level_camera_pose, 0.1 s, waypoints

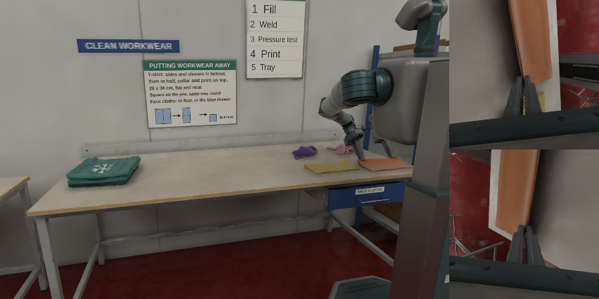R 972 450 1544, 13 78 -62, -16 63 76, 5. L 777 451 1504, 14 77 -62, 16 -64 -75, 5. Base. Camera 1285, 0 24 97, 100 2 0
R743613636513578438484563576005 L694613626514577438516436425005 B500500500

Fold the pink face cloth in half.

R742614639513578438484563576005 L694614629514577438516436425005
